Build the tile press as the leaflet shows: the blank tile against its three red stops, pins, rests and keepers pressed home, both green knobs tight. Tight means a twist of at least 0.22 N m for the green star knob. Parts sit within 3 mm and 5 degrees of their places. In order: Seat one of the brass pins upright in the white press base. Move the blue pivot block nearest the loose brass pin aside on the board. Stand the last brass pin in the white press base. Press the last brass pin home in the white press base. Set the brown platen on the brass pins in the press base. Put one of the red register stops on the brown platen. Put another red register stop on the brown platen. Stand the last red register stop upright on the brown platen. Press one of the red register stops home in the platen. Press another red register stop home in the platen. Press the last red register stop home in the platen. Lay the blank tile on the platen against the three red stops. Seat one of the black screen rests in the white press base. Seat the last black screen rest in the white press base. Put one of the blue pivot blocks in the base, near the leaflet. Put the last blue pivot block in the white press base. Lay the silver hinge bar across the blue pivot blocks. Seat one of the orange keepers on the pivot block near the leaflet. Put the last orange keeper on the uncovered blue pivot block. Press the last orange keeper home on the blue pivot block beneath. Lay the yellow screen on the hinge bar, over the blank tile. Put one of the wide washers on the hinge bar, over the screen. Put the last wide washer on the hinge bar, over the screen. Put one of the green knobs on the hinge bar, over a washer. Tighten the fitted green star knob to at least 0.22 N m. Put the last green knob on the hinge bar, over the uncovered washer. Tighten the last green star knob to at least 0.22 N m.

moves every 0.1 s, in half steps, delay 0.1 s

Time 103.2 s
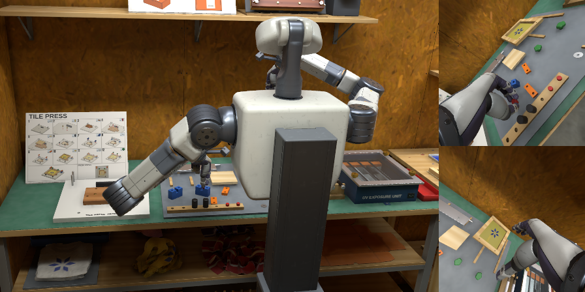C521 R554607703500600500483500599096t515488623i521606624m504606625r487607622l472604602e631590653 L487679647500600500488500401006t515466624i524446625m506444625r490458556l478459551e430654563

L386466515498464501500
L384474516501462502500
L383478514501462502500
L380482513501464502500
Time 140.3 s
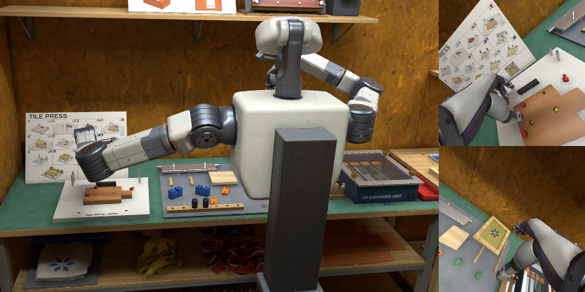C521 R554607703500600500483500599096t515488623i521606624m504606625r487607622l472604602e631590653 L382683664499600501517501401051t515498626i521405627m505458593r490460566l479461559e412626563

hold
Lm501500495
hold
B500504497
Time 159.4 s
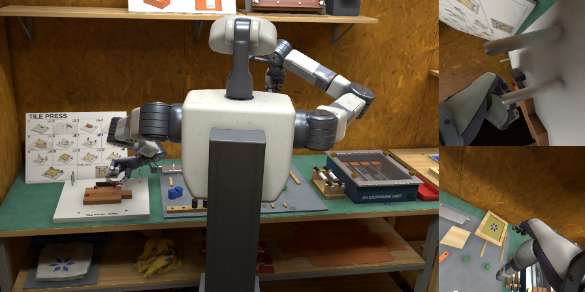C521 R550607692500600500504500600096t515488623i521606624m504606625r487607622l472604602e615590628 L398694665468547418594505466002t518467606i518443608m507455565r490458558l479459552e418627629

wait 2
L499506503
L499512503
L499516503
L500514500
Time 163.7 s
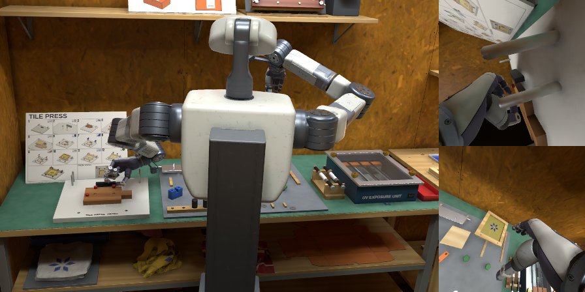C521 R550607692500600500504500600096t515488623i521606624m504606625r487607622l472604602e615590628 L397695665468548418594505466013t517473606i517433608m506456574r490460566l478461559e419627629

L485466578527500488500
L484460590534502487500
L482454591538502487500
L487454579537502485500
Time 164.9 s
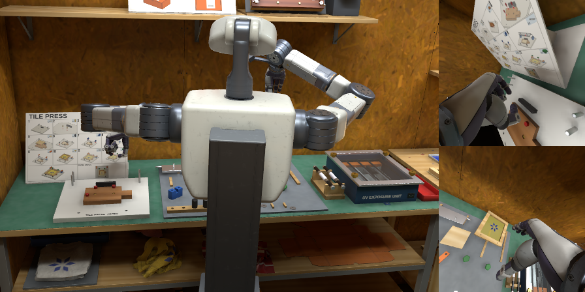C521 R550607693500600500504500600096t515488623i521606624m504606625r487607622l472604602e615590628 L397674686487594469594502465013t517473606i517433608m506456574r490460566l478461559e396610617

L537466390533502485500e423468389
L534470394528502485500
L527478414523502488500
L519484438516500492500
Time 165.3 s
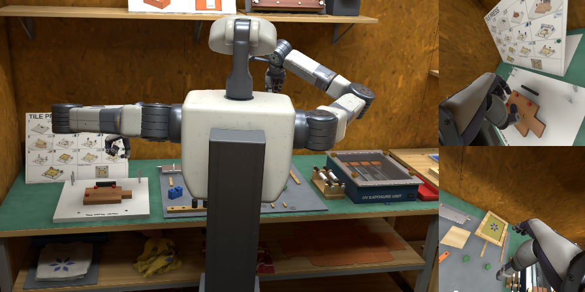C521 R550607692500600500504500600096t515488623i521606624m504606625r487607622l472604602e615591628 L404667667496600493594501465013t517473606i517433608m506456574r490460566l478461559e380605596

L511494465509500495500
hold
hold
hold
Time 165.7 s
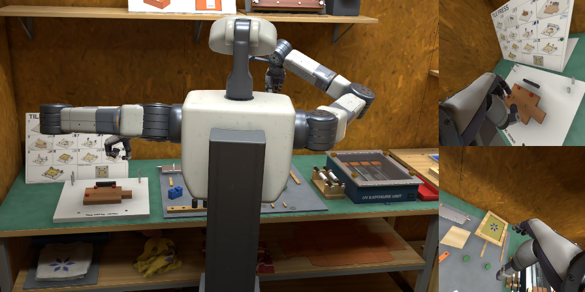C521 R550607692500600500504500600096t515488623i521606624m504606625r487607622l472604602e615591628 L407665659500600501593500464013t517473606i517433608m506456574r490460566l478461559e377603588

L500500500
hold
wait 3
Lt500503504i499496506m500500504
Lt501513514i499485515m499497520
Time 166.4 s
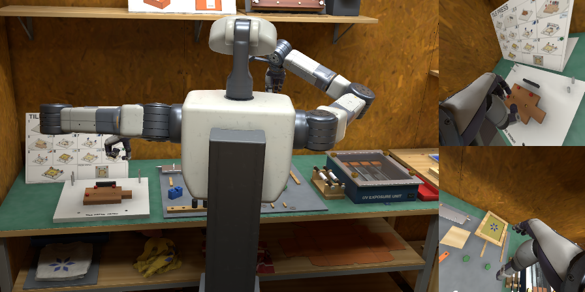C521 R550607692500600500504500600096t515488623i521606624m504606625r487607622l472604602e615591628 L407665659500600500593500464013t517473606i517433608m506456574r490460566l478461559e377603588

Lt501526518i501471517m498477542
Lt499532512i504469509m500445544
Lt499526503i507479501m500447529
Lt497514499i506491499m502460509
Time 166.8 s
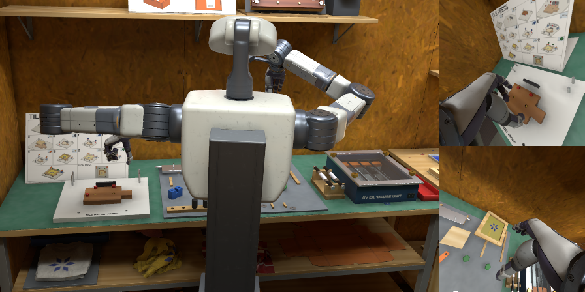C521 R550607692500600500504500600096t515488623i521606624m504606625r487607622l472604602e615591628 L407665659500600500593500464063t518497625i518404626m504435617r490460566l478461559e377603588

Lt498506499i504496500m501482501
Lm501492500
hold
L498504501t500495501i500506501m500505499
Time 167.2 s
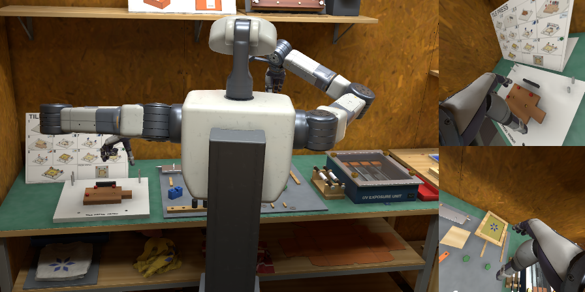C521 R550607692500600500504500600096t515488623i521606624m504606625r487607622l472604602e615591628 L407665659500600500593500464096t515512623i524395625m506394626r490460566l478461559e377603588

L489520513t500484501i500512500m500512499
L479544525i500510500m500511500
L469570535t500488500i500506499m500512500
L466584538t500489500i500509499m500512500
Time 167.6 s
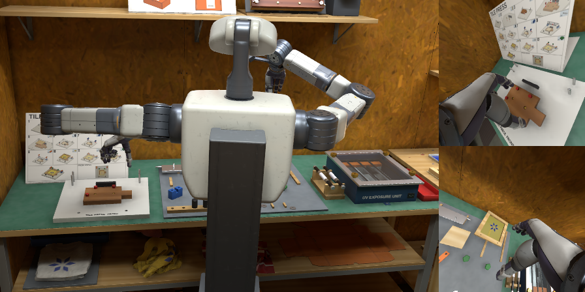C521 R550607692500600500504500600096t515488623i521606624m504606625r487607622l472604602e615591628 L405669661500600500593500464078t515499625i524407626m506404625r490460566l478461559e377604589

L471578531t500486500i500511500m500512500
L483560518t500487500i500511500m500512500
L492534506t500489500i500512500m500512500
Lt500491500i500512500m500512500
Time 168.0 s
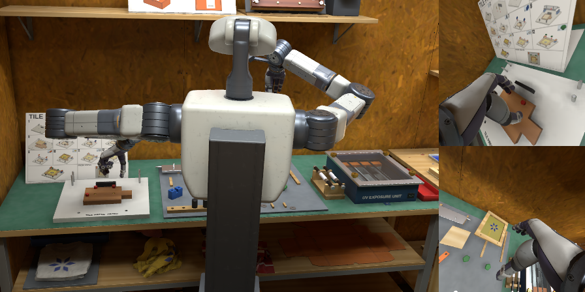C521 R550607693500600500504500600096t515488623i521606624m504606625r487607622l472604602e615591628 L400684667500600500593500464051t515484625i524418626m506418625r490460566l478461559e379609592

Lt500491500i500512500m500512500
Lt500500499i500501500m500501500
Lt500494498i500504499m500503499r500500499l501500499
Lt500500499i500502500m500501500r499500500l501500500
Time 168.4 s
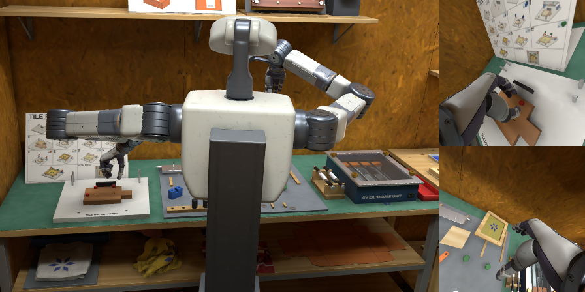C521 R550607692500600500504500600096t515488623i521606624m504606625r487607622l472604602e615591628 L399685667500600500593500464030t515476624i524430626m506430625r490460566l478461559e379609593

Lt500494499i500506499m500505499r500500499l500500499
Lt501491499i499506499m500506499r500500497l500500498
Lt500499501i500502500m500502500r500500501l500500501
Lr500500501l500500501
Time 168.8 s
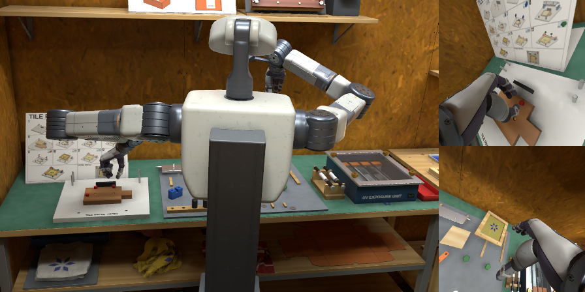C521 R550607692500600500504500600096t515488623i521606624m504606625r487607622l472604602e615591628 L399685667500600500593500464017t516468623i523436624m506436624r490460564l479461558e379609593

Lt499505501i500497501m500499500
Lt499511502i499488503m499508494
Lt500522502i498474502m499520476
Lt500534500i497467499m500521460
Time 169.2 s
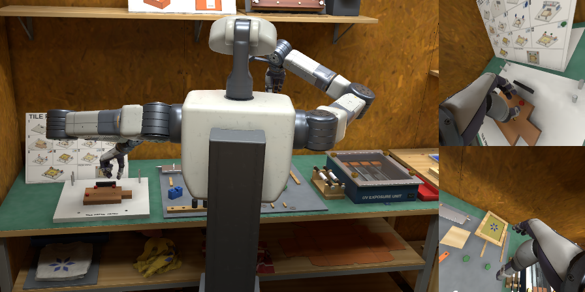C521 R550607692500600500504500600096t515488623i521606624m504606625r487607622l472604602e615591628 L399685667500600500593500464027t515477625i523428627m505440621r490460566l478461559e379609593

Lt501528499i494475497m501511464
Li494486497m501501476
Lt500509498i495493498m501500489
Lm500501494
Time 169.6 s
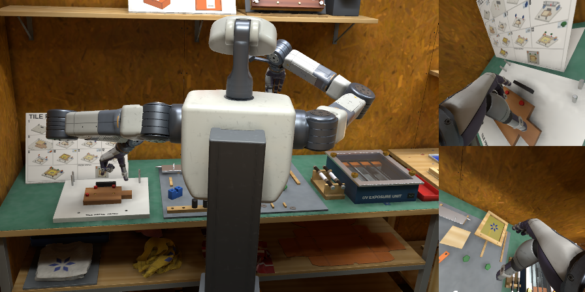C521 R550607692500600500504500600096t515488623i521606624m504606625r487607622l472604602e615591628 L399685667500600500593500464066t516508624i517397625m506456579r490460566l478461559e379609593

Lm500501497
L500502500504498498500t500488501i500512501
L500508500512498496500t500485501i500512501
L497516499523496492500t500486498i500512499
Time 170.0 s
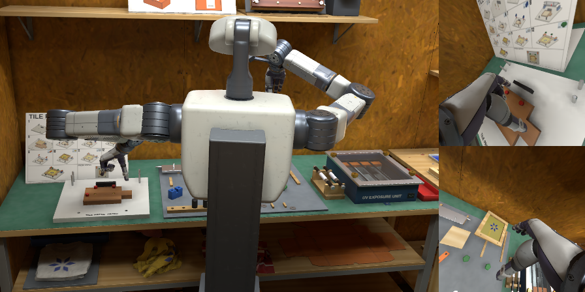C521 R550607692500600500504500600096t515488623i521606624m504606625r487607622l472604602e615591628 L400686667501600502594500465060t515505624i515403626m506457575r490460566l478461559e379609592

L494522497533494489500t500490493i500511489
L494524497536492488500t500489485i500513482
L495526496538492487500t501490485i501511485
L496524497535494488500t501489489i501510492
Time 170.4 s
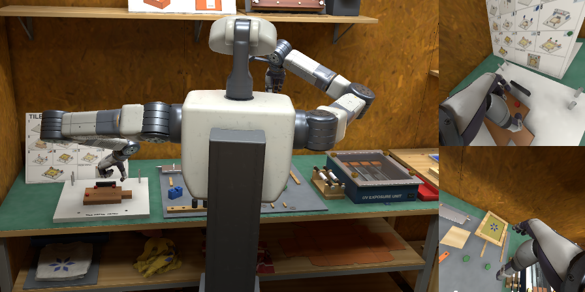C521 R550607692500600500504500600096t515488623i521606624m504606625r487607622l472604602e615591628 L399690668507597523595500469034t516488614i515421612m506457575r490460566l478461559e377609587

L498518496527496490500t501488495i501510499
L499512498517498493500i501505500
L500506500508498498500t501497499i501505500
Lt500501500
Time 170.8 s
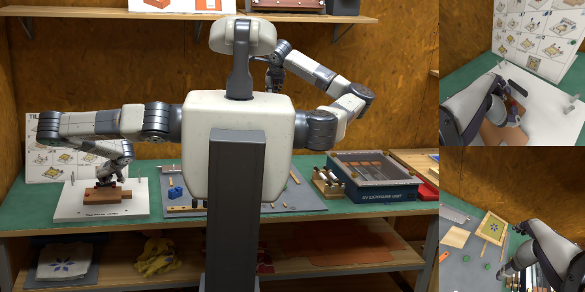C521 R550607692500600500504500600096t515488623i521606624m504606625r487607622l472604602e615591628 L399693668512592538596500471017t517476607i517430608m506457575r490460566l478461559e376609583

Lt500501500
Lt500498500
Lt500500499i500501499
Lt500497499i500504499m500500499r500500499l501500499
Lt500499500i500502500r500500501l501500500
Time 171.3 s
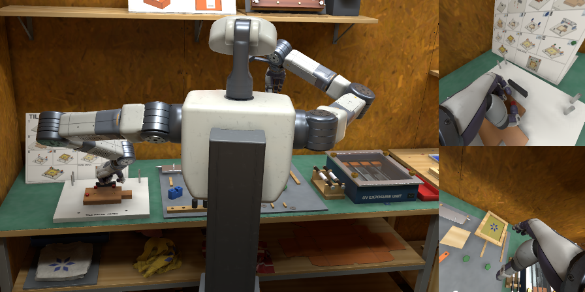C521 R550607692500600500504500600096t515488623i521606624m504606625r487607622l472604602e615591628 L399693668511591539596500472016t517476606i517433607m506457574r490460566l478461559e376609583

Lt500496499i500504499m500500498r500500499l501500499
L500502500t501499500i500498500m500500501r500500501l500500501
L499512498500498500500e502498508
L499524498500496500500t500500501
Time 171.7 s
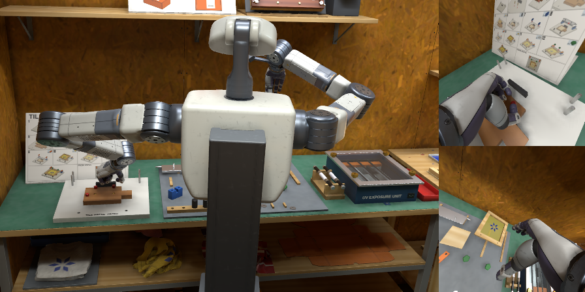C521 R550607692500600500504500600096t515488623i521606624m504606625r487607622l472604602e615591628 L399693668511591539596500472012t517473606i518435607m506457574r490460566l479461559e376609583

L499528498
L500526500
L497522499
L499520498
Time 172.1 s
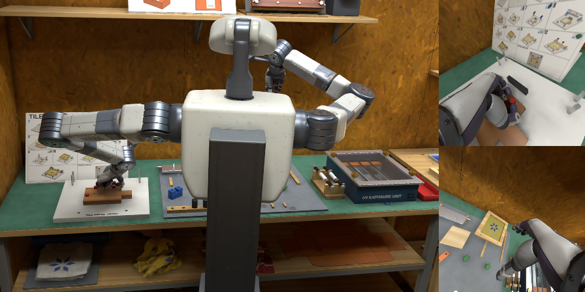C521 R550607692500600500504500600096t515488623i521606624m504606625r487607622l472604602e615590628 L398698668511591539596500473013t517473607i518433607m506457575r490460566l479461560e377611585

L501514497
hold
hold
Lt500495500i500504500
hold
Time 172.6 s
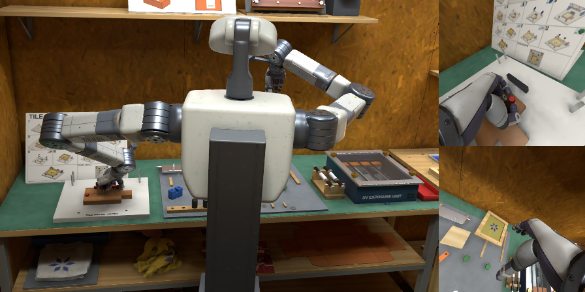C521 R550607692500600500504500600096t515488623i521606624m504606625r487607622l472604602e615590628 L398700668511591539596500473012t517473606i518433607m506457575r490460566l479461560e378612586

Li500504500
Li500505500
hold
Lt500499500i501505500
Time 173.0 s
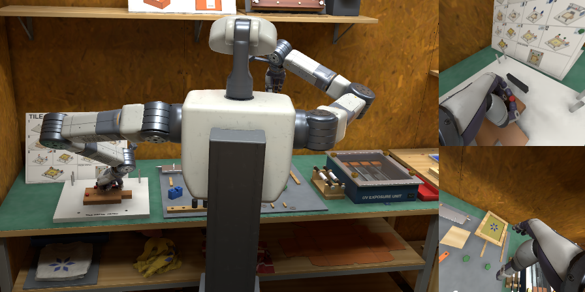C521 R550607692500600500504500600096t515488623i521606624m504606625r487607622l472604602e615590628 L399700668511591539596500473005t517468606i518438608m506457575r490460566l479461560e378612586

Lt500498500i501505500
Lt500499500i501505500
Lt500500499i500501499
Lt500497497i500503497m500500498r500499498l500500498
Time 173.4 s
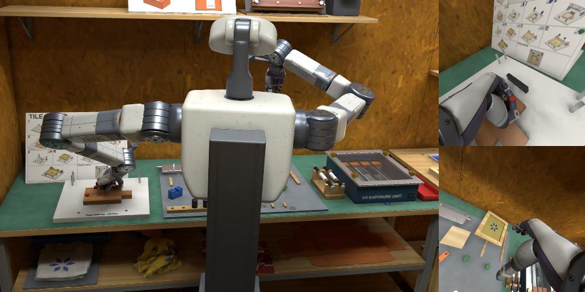C521 R550607692500600500504500600096t515488623i521606624m504606625r487607622l472604602e615590628 L398700668511591539596500473003t517468607i519442608m506457575r490460566l479461560e378612586

Lt501493496i501505496m500500497r500500497
Lt501495497m500500497l501500497
Lt500498500i500503499m500500497r500500497
Lt500499500i500502499m500500497r500500497l501499498
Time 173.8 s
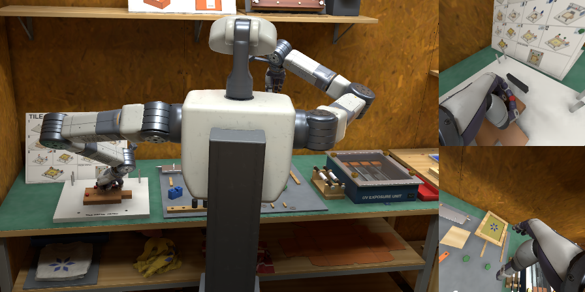C521 R550607692500600500504500600096t515488623i521606624m504606625r487607622l472604602e615590628 L398700668511591539596500473002t518466605i519442607m506457572r490460564l479461557e378612586

Lm500500497r500500497l500500498
Lm500500497r500500497l500500498
Lm500500497l500500498
hold
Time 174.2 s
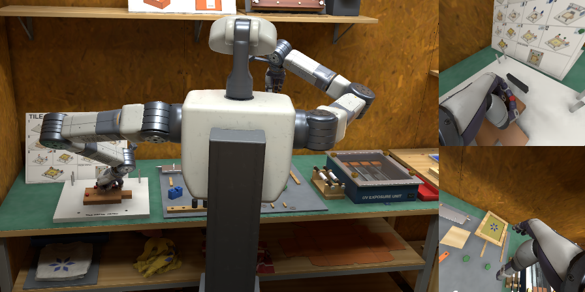C521 R550607692500600500504500600096t515488623i521606624m504606625r487607622l472604602e615590628 L398700668511591539596500473002t518466606i518442608m506457568r490460560l479460555e378612586

L498496501t500497499i501504499m500499498r500499499l500499499
L498490501
L501480502
L501474502r500499499
L504474498499504503500
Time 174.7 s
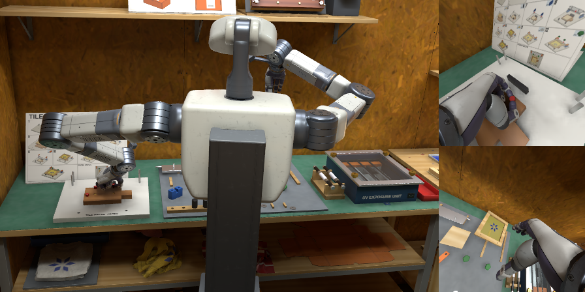C521 R550607692500600500504500600096t515488623i521606624m504606625r487607622l472604602e615590628 L398698668511591539596500473002t518466606i519442608m506456565r490459559l478459553e377611585

L507482492497512511500
L513488486492522520500
L517492482491526525500
L517494482492528527500
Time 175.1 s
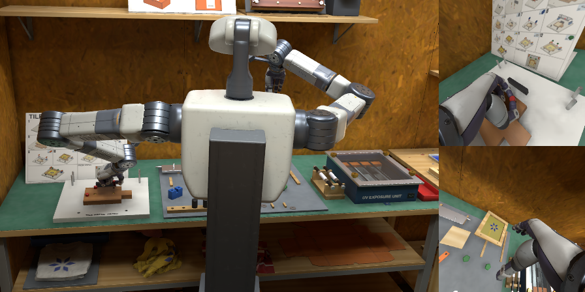C521 R550607692500600500504500600096t515488623i521606624m504606625r487607622l472604602e615590628 L400694666507593536594506466002t518466606i519442608m506456565r490458558l478459553e377610584

L519496481493530529500
L519496481493530529500
L521496480491530530500
L521498480490530528500
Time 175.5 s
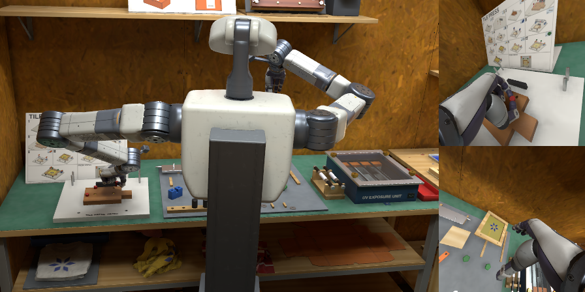C521 R550607692500600500504500600096t515488623i521606624m504606625r487607622l472604602e615590628 L403693663496595531583520448002t518466606i519442608m506456565r490458558l478459553e376610584

L521500480490530528500
L519500481492530527500
L521500480493530529500
L521500480493530529500
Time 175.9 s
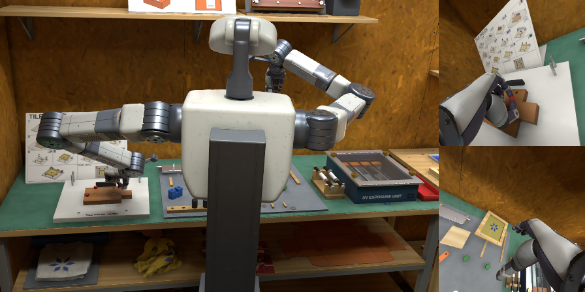C521 R550607692500600500504500600096t515488623i521606624m504606625r487607622l472604602e615590628 L406693659484595527566531431002t518466606i519442608m506456565r490458558l478459553e377611583

L521502480492530527500
L520502478490530528500
L518502479490530528500
L520504478493530529500e503502505
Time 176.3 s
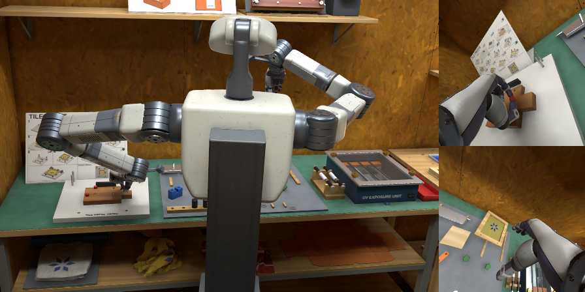C521 R550607692500600500504500600096t515488623i521606624m504606625r487607622l472604602e615590628 L410693655471592526544537418002t518466606i519442608m506456565r490458558l478459553e377612583

L518504479492530527500
L520504478492530527500
L518504479490530528500
L520506478491530530500
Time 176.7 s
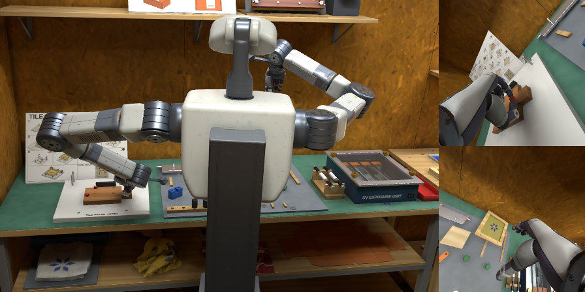C521 R550607692500600500504500600096t515488623i521606624m504606625r487607622l472604602e615590628 L413693650460587528519538410002t518466606i519442608m506456565r490458558l478459553e377612583

L518506479493530529500
L520508478492530527500
L518506479492530527500
L518508479490530528500
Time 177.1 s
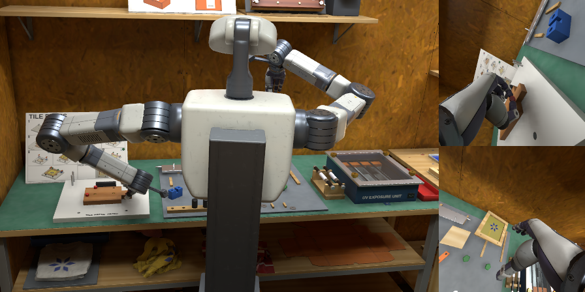C521 R550607692500600500504500600096t515488623i521606624m504606625r487607622l472604602e615590628 L416694646449580532494534406002t518466606i519442608m506456565r490458558l478459553e377613583

L517508477490530528500
L517510477492530527500
L517510477492530527500
L518512479493530529500
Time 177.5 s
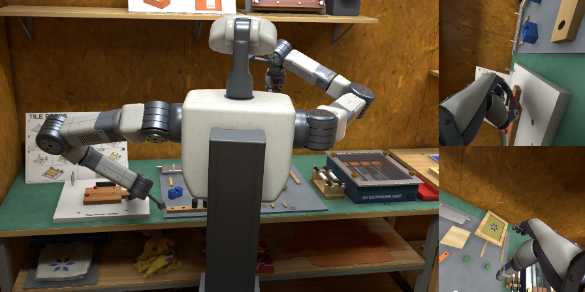C521 R550607692500600500504500600096t515488623i521606624m504606625r487607622l472604602e615590628 L420695642442572539469524408002t518466606i519442608m506456565r490458558l478459553e377614583

L518512479493530529500
L517514480492528527500e502502508
L514514479491528525500
L511514483492526524500
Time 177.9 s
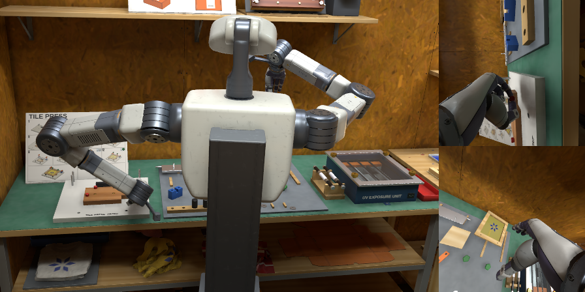C521 R550607692500600500504500600096t515488623i521606624m504606625r487607622l472604602e615590628 L423697639438562547448512416002t518466606i519442608m506456565r490458558l478459553e378615583

L507512487494520519500
L505512493495512512500
L504514498
L502514499499502503500
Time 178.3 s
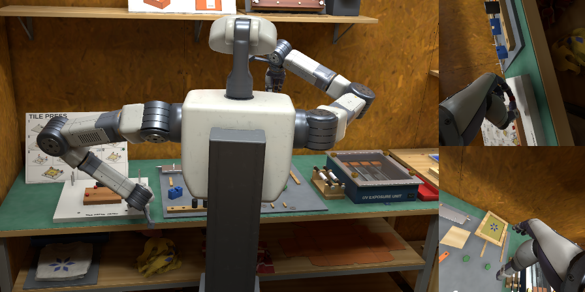C521 R550607692500600500504500600096t515488623i521606624m504606625r487607622l472604602e615590628 L424700636437556553436501423002t518466606i519442608m506456565r490458558l478459553e378615584

L500512500
L500508500
L500506500
L500504500t501498499i500504497
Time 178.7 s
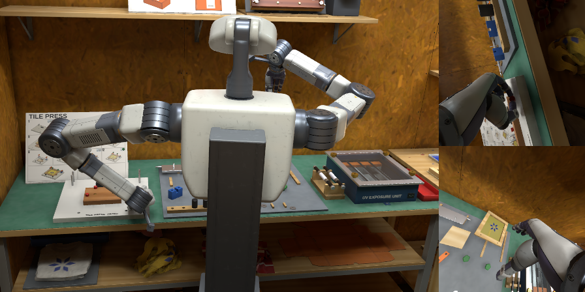C521 R550607692500600500504500600096t515488623i521606624m504606625r487607622l472604602e615590628 L425702636437556554435499424002t518466606i519442608m506456565r490458558l478459553e379617585

hold
hold
Li501503499
L500500500t500499500i500501500
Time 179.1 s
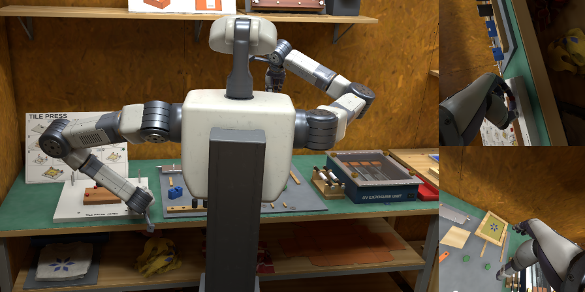C521 R550607692500600500504500600096t515488623i521606624m504606625r487607622l472604602e615590628 L425702636437556554435500424002t518466606i518442607m506456565r490458558l478459553e379617585

L500498500t500501500i500499500
Lt500504501i500497500
L498496501t500505501i500496500
Lt500504500
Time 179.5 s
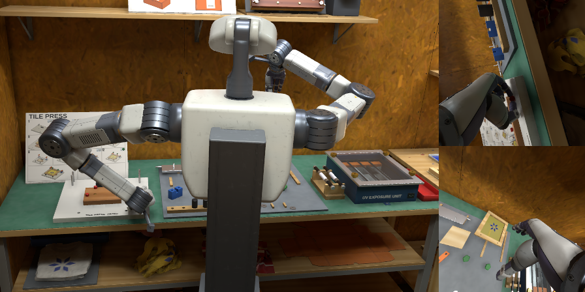C521 R550607692500600500504500600096t515488623i521606624m504606625r487607622l472604602e615590628 L425702636437556554435499424004t518468607i518440608m506456565r490458558l478459553e379617585

Lt500501499i499497500m500501503r500500502l500500502
Lm500500506r500502503
Li499498500m500500506r500503504
Li500499500m500500505r500502503l500500502
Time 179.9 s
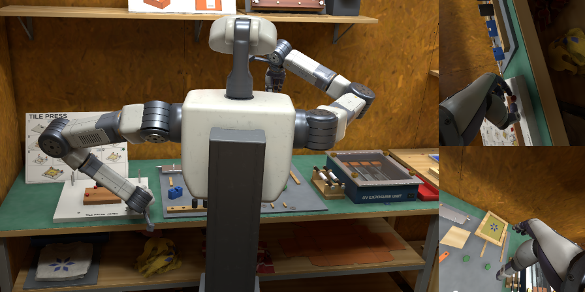C521 R550607692500600500504500600096t515488623i521606624m504606625r487607622l472604602e615590628 L425702636437556554435499424009t518471606i518437608m506457568r490459560l478459555e379617585

Lm500500502
L500494500m500500502r500500502l500500502
L500482500r500499503l501501503
L500478500495502498500t499503500i499497499
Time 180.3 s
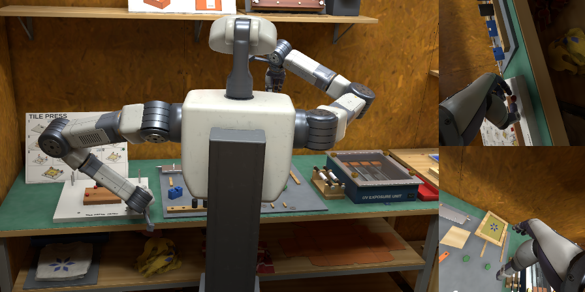C521 R550607692500600500504500600096t515488623i521606624m504606625r487607622l472604602e615590628 L425702636437556554435499424010t518471606i518435608m506456573r490461563l478459557e378617584

L500482500486508494500m500500501l500500501
L500490500477514490500l500501501
L499494498471518488500i500499500
L499494498468518487500
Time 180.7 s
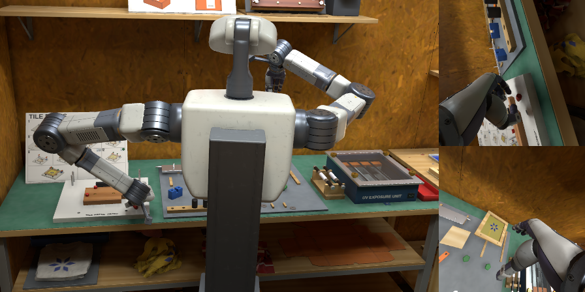C521 R550607692500600500504500600096t515488623i521606624m504606625r487607622l472604602e615590628 L425698636441562552432495427014t517474606i517433607m506456574r490460566l479460559e376611580

L499494498467518486500
L499494498467520486500
L499496498467520486500
L497496499467520486500
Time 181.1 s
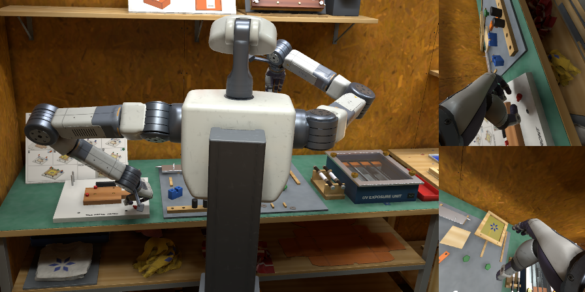C521 R550607692500600500504500600096t515488623i521606624m504606625r487607622l472604602e615590628 L425698635453577543422487438014t517474606i517432607m506456574r490460566l479461560e373602573

L498496501468518487500
L500496500468516487500
L502496499471516488500
L502496499473516487500
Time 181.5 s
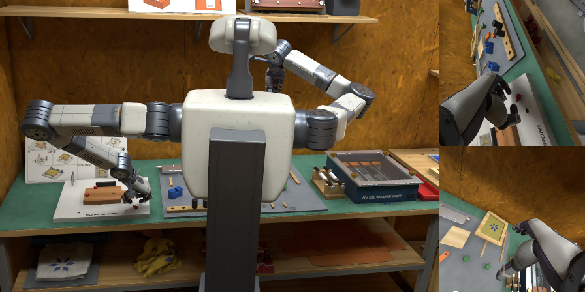C521 R550607692500600500504500600096t515488623i521606624m504606625r487607622l472604602e615590628 L425698635464588531414482452014t517474606i517432607m506456574r490460566l479461560e372598569

L499498498473516487500
L500498500471516488500
L502500499471518488500
L504500498468520487500
